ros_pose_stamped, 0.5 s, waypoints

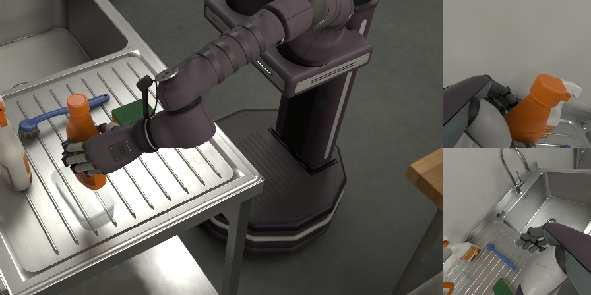R 485 -46 312, 53 67 -52, 52 -74 -42, 114, tips 15 -24 137, 21 109 141, 4 109 141, -13 110 136, -28 111 118. L 801 308 217, 18 -81 -56, -98 -22 0, 43, tips 15 -8 140, 20 -65 141, 4 -66 141, -12 -66 136, -28 -61 121. Camera 1041 1090 1077, -40 -54 -74, -84 55 5
right_pose: {position: {x: 0.4849, y: -0.0460, z: 0.3123}, orientation: {x: -0.856, y: -0.168, z: -0.370, w: 0.319}}
right_gripper: {position: 0.1142}
right_thumb: {thumb_x: 0.0151, thumb_y: -0.0244, thumb_z: 0.1374}
right_index: {index_x: 0.0211, index_y: 0.1092, index_z: 0.1406}
right_middle: {middle_x: 0.0039, middle_y: 0.1095, middle_z: 0.1405}
right_ring: {ring_x: -0.0126, ring_y: 0.1100, ring_z: 0.1359}
right_little: {little_x: -0.0281, little_y: 0.1111, little_z: 0.1182}
left_pose: {position: {x: 0.8010, y: 0.3082, z: 0.2168}, orientation: {x: 0.691, y: -0.551, z: 0.364, w: 0.294}}
left_gripper: {position: 0.0430}
left_thumb: {thumb_x: 0.0154, thumb_y: -0.0079, thumb_z: 0.1401}
left_index: {index_x: 0.0205, index_y: -0.0654, index_z: 0.1410}
left_middle: {middle_x: 0.0041, middle_y: -0.0665, middle_z: 0.1407}
left_ring: {ring_x: -0.0122, ring_y: -0.0655, ring_z: 0.1358}
left_little: {little_x: -0.0276, little_y: -0.0613, little_z: 0.1209}

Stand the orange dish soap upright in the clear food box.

right_pose: {position: {x: 0.4845, y: -0.0462, z: 0.3123}, orientation: {x: -0.856, y: -0.168, z: -0.371, w: 0.320}}
left_pose: {position: {x: 0.8180, y: 0.3046, z: 0.2144}, orientation: {x: 0.694, y: -0.548, z: 0.367, w: 0.289}}
left_gripper: {position: 0.0280}
left_thumb: {thumb_x: 0.0159, thumb_y: -0.0349, thumb_z: 0.1349}
left_index: {index_x: 0.0198, index_y: -0.0479, index_z: 0.1350}
left_middle: {middle_x: 0.0038, middle_y: -0.0559, middle_z: 0.1371}
left_ring: {ring_x: -0.0117, ring_y: -0.0608, ring_z: 0.1341}
left_little: {little_x: -0.0276, little_y: -0.0614, little_z: 0.1210}
